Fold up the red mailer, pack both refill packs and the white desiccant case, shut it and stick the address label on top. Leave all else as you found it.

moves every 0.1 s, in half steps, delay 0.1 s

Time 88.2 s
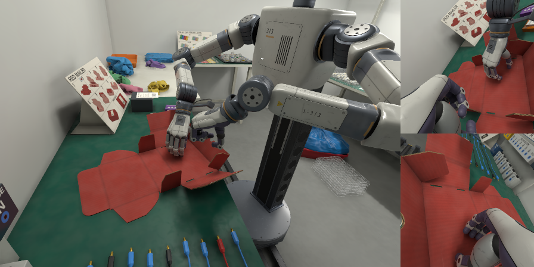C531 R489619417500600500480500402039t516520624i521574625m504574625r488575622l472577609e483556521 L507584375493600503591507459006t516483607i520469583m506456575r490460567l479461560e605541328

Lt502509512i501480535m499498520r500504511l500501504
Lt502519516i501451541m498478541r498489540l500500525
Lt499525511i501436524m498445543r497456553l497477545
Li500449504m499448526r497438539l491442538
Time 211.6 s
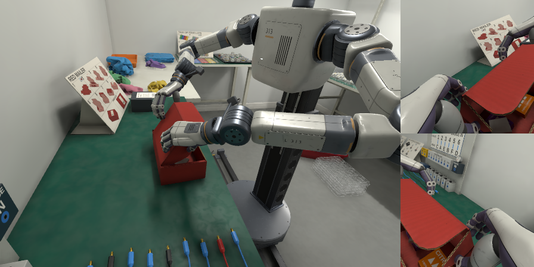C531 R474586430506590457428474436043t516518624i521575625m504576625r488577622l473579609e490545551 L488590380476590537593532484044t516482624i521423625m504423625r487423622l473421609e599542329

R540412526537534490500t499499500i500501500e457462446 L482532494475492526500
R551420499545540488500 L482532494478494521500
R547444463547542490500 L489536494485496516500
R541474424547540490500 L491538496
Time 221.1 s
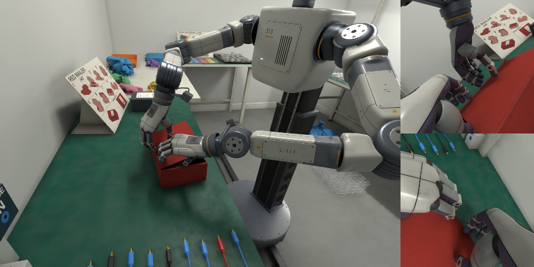C531 R473598396522596520427530438044t515518624i521576625m504577625r487577622l473579610e479541486 L485600378458589520587545481044t515482624i521424626m504423625r487423622l473421609e601554334

R504512501505500495500 L500504502
R502514500507500492500 L500502500
R502518502507500492500
R505520503i501501501 L500500500
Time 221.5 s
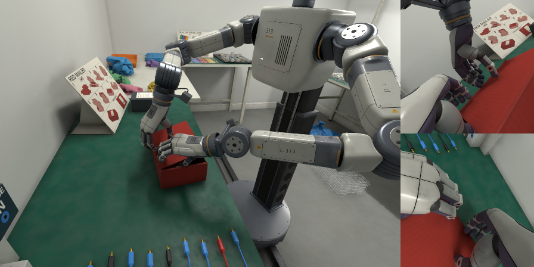C531 R473598396525595521428533439044t515518624i520575625m504577625r487577622l473579610e480541484 L485600378458589520587545481044t515483624i521424626m504423625r487423622l473421609e601554334

R507520505505498495500 L502498500
R507518505i501503501 L504496499t501502500
Ri502504501 L507494496
Ri502505502 L511490495
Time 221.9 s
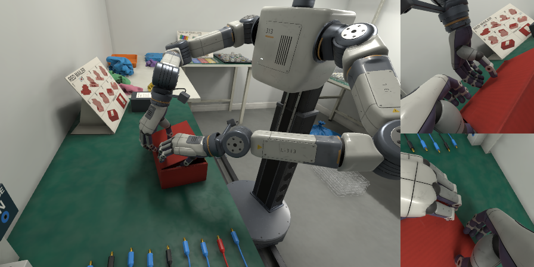C531 R473598396527594522429535439043t515518624i521573624m504577625r487577622l473579610e480541484 L486600378458589520587545481045t516483625i521424626m504423625r487423622l473421609e602553334

Ri501506502 L515488493
Ri501507502 L517486492t500502500
L516484490t498501500
Ri501509501 L518486490
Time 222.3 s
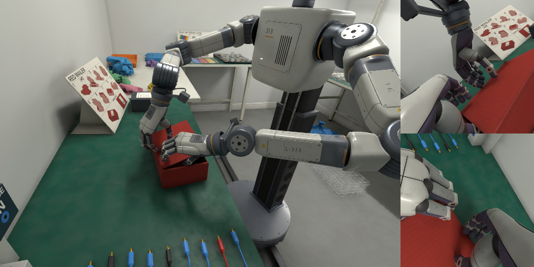C531 R473598396527594522429535439042t515518624i521573625m504577625r487577622l473579610e480541484 L488598377458588520587546482045t518484625i521424626m504423625r487423622l473421609e604552333

L516490490t498500500
Ri501510501 L516492488
L515494482
Ri500511501 L512496479t500499500
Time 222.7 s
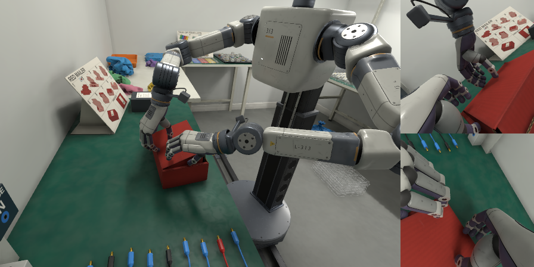C531 R473598396527594522429535439043t515518624i521573625m504577625r487577622l473579610e480541484 L491596375458588520587546482046t515484625i521424626m504423625r487423622l473421609e608550331

L506498482
Ri500512501 Lt500499500
Lt500499500
hold
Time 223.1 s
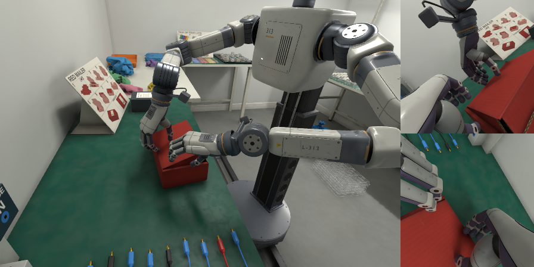C531 R474598396527594522429535438043t515518624i521574625m504577625r487577622l473579610e480541484 L493595373458589520587545482045t515483625i521424626m504423625r487423622l473421609e610547330

R503520503i501513501
hold
Ri501514501
L495504497
hold
Ri502515501
hold
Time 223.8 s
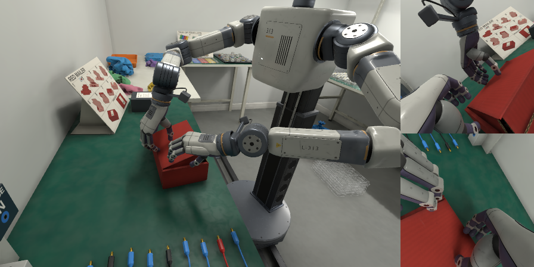C531 R474598396527594522429535438043t515518624i521574625m504577625r487577622l473579610e480541484 L493595373458589520587545482045t515483625i521424626m504423625r487423622l473421609e609547330

hold
R512502510502500502500i501516501 L504488479500502500500t500496500i500504500m500504501r500504500l500504500
R524484515499500504500 L510476463498506498500
R531480520i501514501e489488525 L510474461495512495500t500495499m500501500
R533480521i500499500 L507482474490516494500t501484497i500509499m500503499
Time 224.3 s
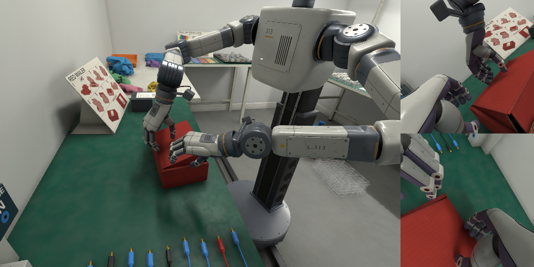C531 R476596398525595521428533438050t515518624i522589626m504577625r487577622l473579610e479541486 L494592368459589520587545479038t515480625i521427626m504427626r487426622l473424609e610541328

R534484523i499489499 L504486481488518492500t500499500i500501500m500501500
R534486525500502500500i499488499 L504490483488520492500i500498500e489474496
R539484526i499492499 L504490483488526490500
R555480537500504500500 L503486477481538488500t500503500
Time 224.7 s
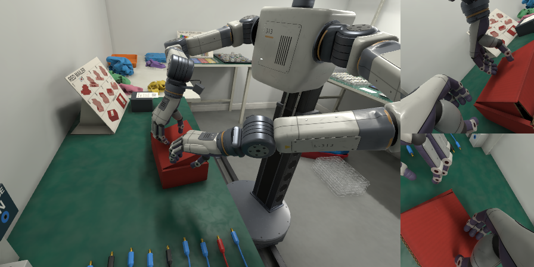C531 R483593402524595521428532439045t515518624i521579625m504577625r487577622l473579610e478540490 L495590364466592518585539465033t515477624i521429625m504428625r487427622l473425609e607529325

R569480546498504502500 L505482474476548485500
R572490548492508510500 L504480472474552483500t500501500
R560508540485508518500 L504480472474550483500
R542530526482506522500 L504484479479540486500
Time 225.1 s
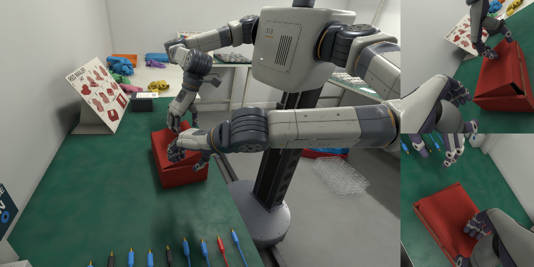C531 R496590411519597515423524441044t515518624i521577625m504577625r487577622l473579610e477542497 L497586358481598510571521433036t515479624i521428625m504427626r487427622l473425609e601530326

R528544514482502522500e508526517 L502490483486528491500
R518548508486500519500e507524513 L502498491492514493500
R511542506489500515500i501498500 L501498496
R507534503492500510500
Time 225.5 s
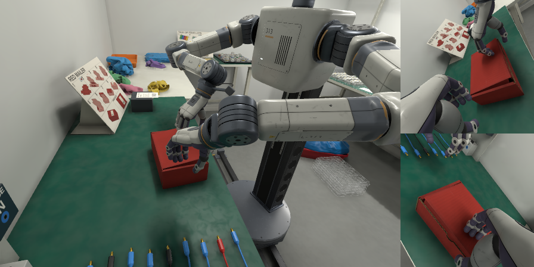C531 R500598413506600505420507440045t515518624i521577625m504577625r487577622l473579610e478547500 L498585356487599506562513423036t515479624i521428625m504427626r487427622l473425609e597529326

R504528501495500507500 L502500500500500500500
hold
R502508500
Ri500499501
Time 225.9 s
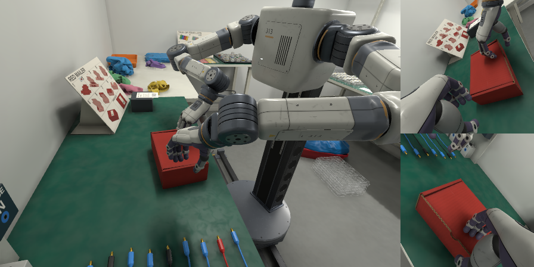C531 R500601413502600502420503440044t515518624i521576625m504576625r487577622l473579610e479549500 L498585356487599506562513423036t515479624i521428625m504427626r487427622l473425609e597529326

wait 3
Ri500499500
hold
L500500500
Le498490498
hold
hold
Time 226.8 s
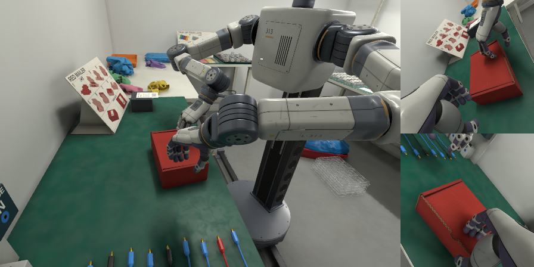C531 R500601413502600502420502440044t515518624i521576626m504577625r487577622l473579610e479549500 L498585356487599506562513423036t515479624i521428625m504427626r487427622l473425609e597527326

hold
R498482511500500502500t500502500i500496499m500498500r500498500l500499500
R492462528499502506500t500504500i500494499m500496500r500495500l500491500
R474458569496508517500i500494500m500496501r500495500e489474560
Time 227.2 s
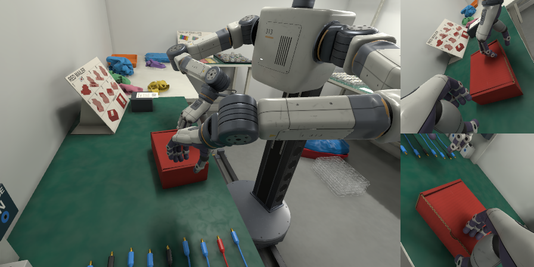C531 R500598415500600501420501440039t515519624i521572625m504575625r487575622l472576610e478548502 L498585356487599506562513423036t515479624i521428625m504427626r487427622l473425609e597527326

R456472608492514528500t500503500m500496500r500495500l500497500e491476600
R446484635489518535500t500503500i500497500m500495500r500495500l500499500e502482629
R441488642488518537500i500498500m500495500e516484638
R443492643488518539500t500503500e527482643
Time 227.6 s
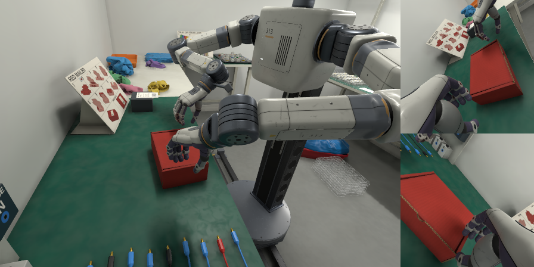C531 R490594437479598496416480449030t515523624i521568625m504569625r487568622l472571610e479544524 L498585356487599506562513423036t515479624i521428625m504427626r487427622l473425609e597527326

R445496643490518539500i500499500m500499500e540480645
R452504646490520539500t501513497i500493498m500497498e554480642
R454510645488520539500t500503500i500498500m500499500e564476635
R456516647488518539500t501509498i500495499m500497499e574472625
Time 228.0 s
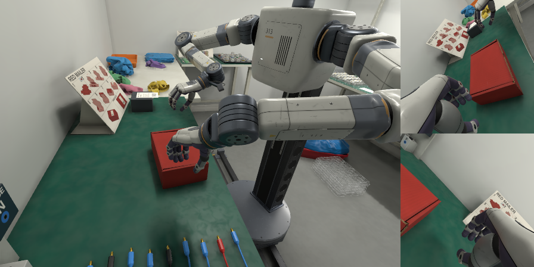C531 R480593462457590493418458460019t516531623i521563624m504566624r487568622l472571610e485541545 L498585356487599506562513423036t515479624i521428625m504427626r487427622l473425609e597527326

R456520645488518539500t499495502i500504501m500502501e573468609
R456520645490518539500e568466587
R455520641490518537500e558466567
R453522631489516535500e542476542
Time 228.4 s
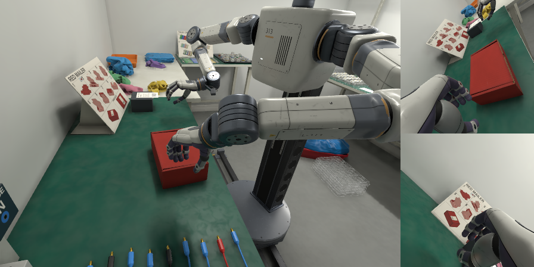C531 R470596493432573494430433475025t515527625i521567625m504567625r487568622l472571610e502533570 L498585356487599506562513423036t515479624i521428625m504427626r487427622l473425609e597527326

R451526621489516535500
R448530608491516533500
R447532595492514528500
R455528577493512524500
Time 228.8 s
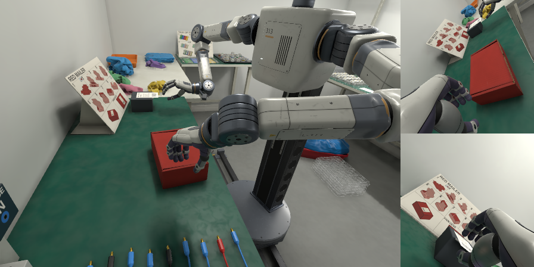C531 R461600513419559496442420485026t515527625i521567625m504568625r487568622l472571610e505531573 L498585356487599506562513423036t515479624i521428625m504427626r487427622l473425609e597527326

R466520559494510518500
R483510532496506511500
R492504512
hold
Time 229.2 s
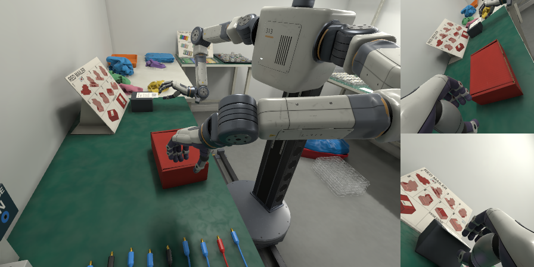C531 R455603523413549498451413491026t515527625i521567625m504568625r487568622l472571610e505534572 L498585356487599506562513423036t515479624i521428625m504427626r487427622l473425609e597527326

hold
hold
R487500499
R473500498
R464500496
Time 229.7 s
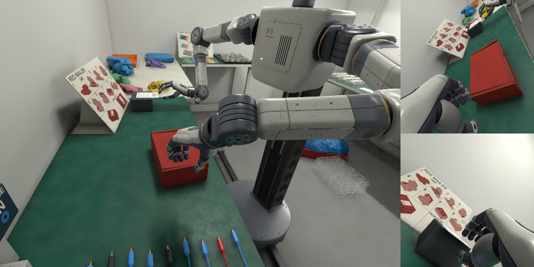C531 R455604523413549499451413491026t515527625i521567625m504568625r487568622l472571610e505534572 L498585356487599506562513423036t515479624i521428625m504427626r487427622l473425609e597527326

R466500495
R470500494
R474500495
R483500498
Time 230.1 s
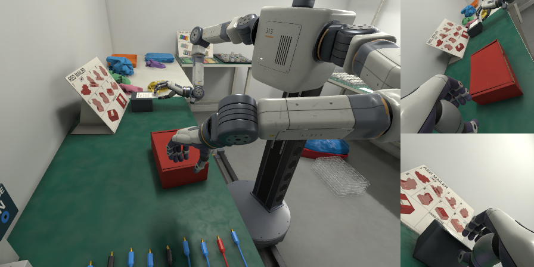C531 R448604522413549499451413491026t515527625i521567625m504568625r487568622l472571610e504534571 L498585356487599506562513423036t515479624i521428625m504427626r487427622l473425609e597527326

hold
hold
hold
Rt500506500i500495500m500495500r500495500l500495500
hold
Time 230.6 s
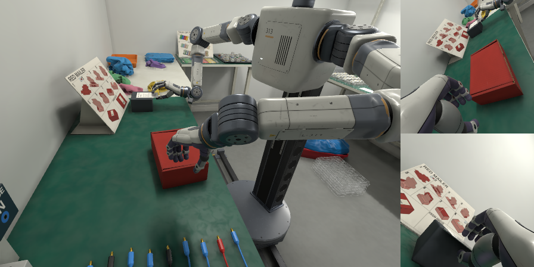C531 R446604522413549499451413491024t515528625i521566625m504566625r487567622l472569610e504534571 L498585356487599506562513423036t515479624i521428625m504427626r487427622l473425609e597527326

Rt500506500i500495500m500495500r500495500l500494500
Rt500505500i500495500m500495500r500495500l500494500
Rt500505500i500495500m500495500r500495500l500494500
Rt500505500i500494500m500494500r500495500l500494500
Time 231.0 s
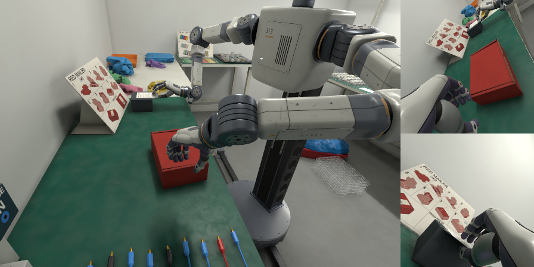C531 R446604522413549499451413491009t515535625i521559626m504559626r487560622l472561610e504534571 L498585356487599506562513423036t515479624i521428625m504427626r487427622l473425609e597527326

Rt500505500i500494500m500494500r500495500l500494500
Rt500505500i500494500m500494500r500495500l500494499
Rt500503499i500498499m500499499r500493500l500494499
Rt501507497i500496498m500499498
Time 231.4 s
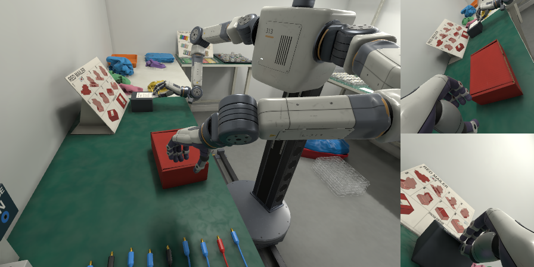C531 R446603522413549499451413491002t515539625i521555626m504555626r487553622l472553609e504534571 L498585356487599506562513423036t515479624i521428625m504427626r487427622l473425609e597527326

Rt501512496i499493497m500497498
Rt502514495i499491496m500496498r501497499
Rt501512495r501496498
R500500500t501512495i500491496m500495498
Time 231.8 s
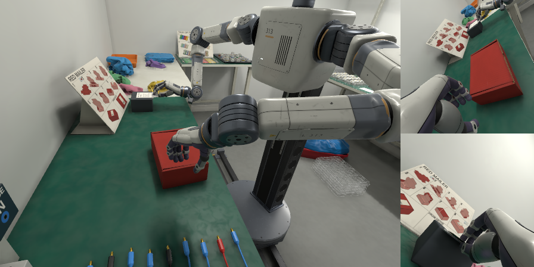C531 R446603522413549499451413491000t515541624i521555625m504554625r488551622l472551609e504534571 L498585356487599506562513423036t515479624i521428625m504427626r487427622l473425609e597527326

R500488500i500491497
R502470500m500496499
R504448499
R508432500r500499500
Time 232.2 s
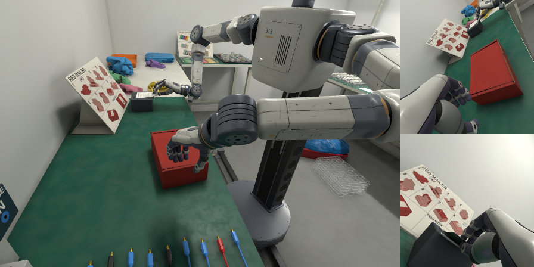C531 R446600521413549499451413491000t515542623i522553625m504553625r488549621l472551609e504533572 L498585356487599506562513423036t515479624i521428625m504427626r487427622l473425609e597527326

R509420502
R506418501
R504424501
R504438501
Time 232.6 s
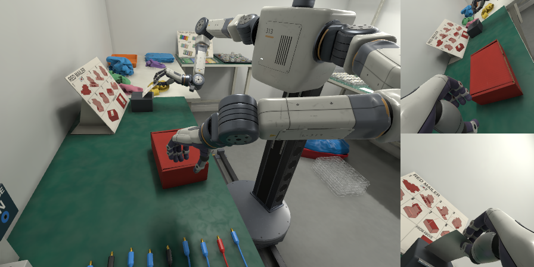C531 R447583522413550499451413491000t515542623i522553625m503554625r488549621l472551609e513521580 L498585356487599506562513423036t515479624i521428625m504427626r487427622l473425609e597527326

R504462499
R502484500
hold
hold
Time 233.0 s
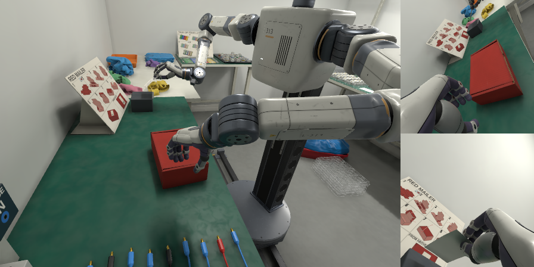C531 R448578522413549499451413491000t515542623i522553625m503554625r488549621l472551609e515518582 L498585356487599506562513423036t515479624i521428625m504427626r487427622l473425609e597527326

hold
R513502477500500502500t501510497m501496498r500499500
R528502451501498504500
R550504418501496504500
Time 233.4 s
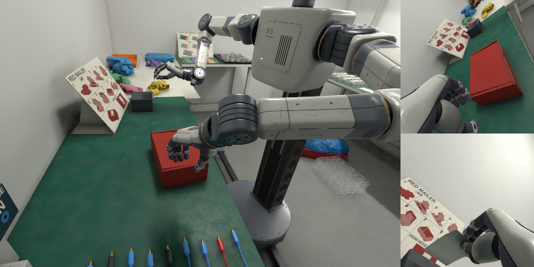C531 R450579518412548498452413491000t515542623i522553625m504554625r488548621l472551609e513521580 L498585356487599506562513423036t515479624i521428625m504427626r487427622l473425609e597527326

R561504397501494506500e438556452
R572504380499492506500e430576431
R573502376500492508500
R575504375499494506500e449606415
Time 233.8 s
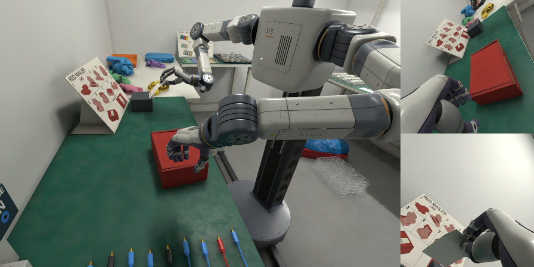C531 R461579499411545495456411489000t515543624i522553625m504554625r488548621l472551609e504530573 L498585356487599506562513423036t515479624i521428625m504427626r487427622l473425609e597527326

R575504375500494508500e473622416
R571506376500494508500e501632420
R567506377500492508500e524634423
R555508377501492506500e538628422
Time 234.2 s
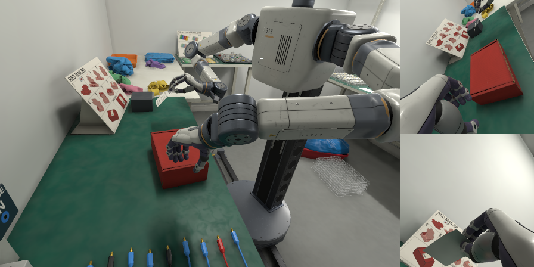C531 R475580475409541492460409487000t515543624i522553625m504554625r488548621l472551609e498552556 L498585356487599506562513423036t515479624i521428625m504427626r487427622l473425609e597527326

R543510380501492506500e548616422
R532512383500494508500e555602423
R524514384500494508500e559588422 L498500502500502500500
R518516386499492506500t502509496m500495497e545570414 L486504519496510493500
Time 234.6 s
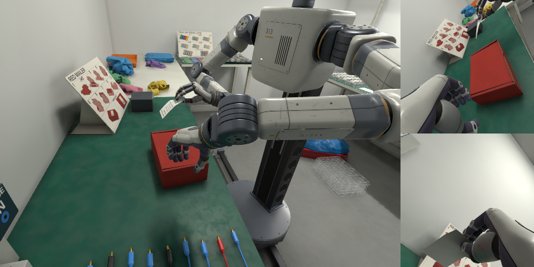C531 R483582449408536488465407485000t515543624i522553625m504554625r488548621l472551609e509579537 L498585356487599506562513423036t515479624i521428625m504427626r487427622l473425609e596527326

R516516386501492506500e525550407 L472510539493518487500
R516516384501492506500e513536399 L459512554492526481500
R514516386499492506500e510526397 L456514559491528477500
R516516386499492506500e513520399 L456514563489530478500
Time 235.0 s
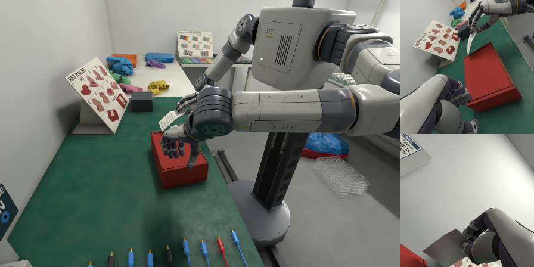C531 R486585427407533485470406483000t515542623i522553625m504553625r488548621l472551609e514588518 L492587365498600502551503414036t515479624i521428625m504427626r487427622l473425609e581527330

R517514392499494504500e514514403 L458514562489528478500
R515510409501494504500 L459512556490526482500
R512508434 L465512547492522483500
R504506464 L480506529495514489500
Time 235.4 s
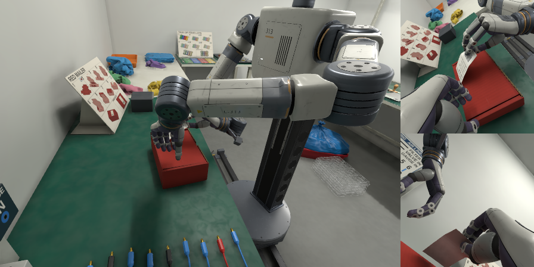C531 R489587409406530482474405482000t515542623i522553625m504553625r488548621l472551609e516590502 L485590375511599495534491406036t515479624i521428625m504427626r487427622l473425609e563527340

L493500514
R502500498500498500500
hold
hold
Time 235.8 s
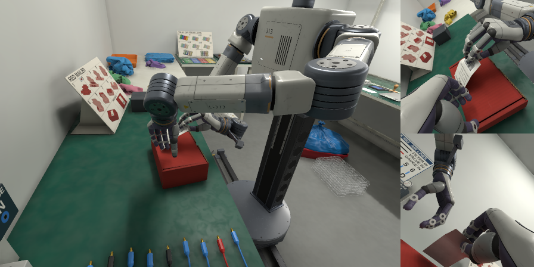C531 R490587407406530481474405482000t515542623i522553625m504553625r488548621l472551609e517590500 L484590377514599494532490406036t515479624i521428625m504427626r487427622l473425609e560527342

R503516505503500493500
R510532510505500487500 L499502504
R515540511508502480500 L493504524
R512534508508502480500 L486506550
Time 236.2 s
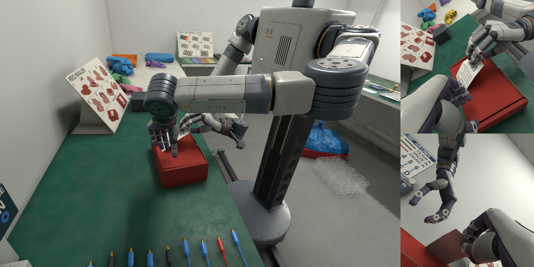C531 R491592408409537482467408479000t515542623i522553625m504553625r488548621l472551609e519591502 L484590378514599494532490406036t515479624i521428625m504427626r487427622l473425609e560527343

R509528504508502480500 L479510574
R506522501506500482500 L476512585
R504512501503500487500 L476516587e465502534
L477518583
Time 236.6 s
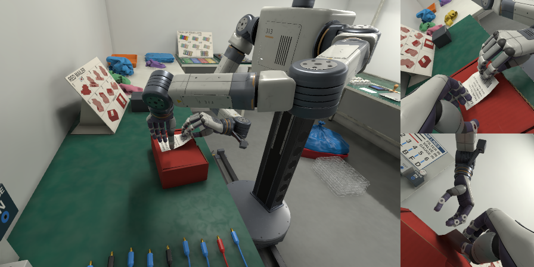C531 R493597409414548485456413476000t515542623i522553625m504553625r488548621l472551609e521593502 L479592393514599494532490406036t515479624i521428625m504427626r487427622l473425609e553528349

L482528567
L484538549
L491540524
R500500498 L496534511
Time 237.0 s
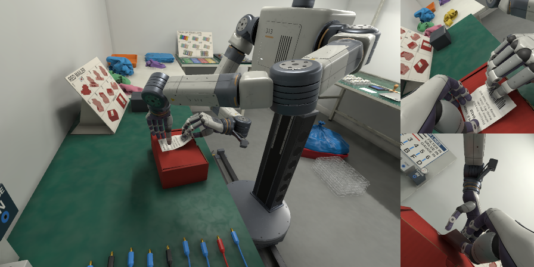C531 R493597409414549485455414476000t515542623i522553625m504553625r488548621l472551609e522593503 L476598403514599494532490406036t515479624i521428625m504427626r487427622l473425609e549530354

L500522502
hold
hold
R498500498502500498500t501507498i499494497m500497498 Lm500497501
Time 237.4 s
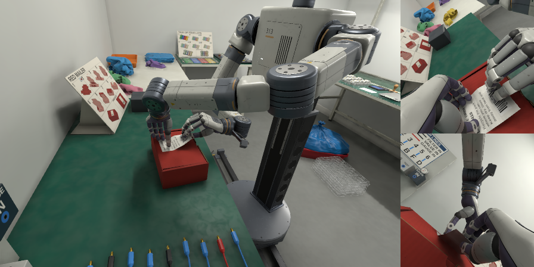C531 R493597409414549485456414476000t515542623i522553625m504553625r488548621l472551609e521593503 L476600404513599494532490406035t515479624i521428625m504430624r487427622l473425609e548533355

R498498498503500497500t500502499i500498499m500499499 Lm500496502
R498496498503500495500t500499500i500501500m500501500r500501500l500501500
R498498498503500495500t500497500i500503500m500503500r500504500l500504500 Lm500495502
R498498500503502493500t500495500i500505500m500505500r500506500l499506500
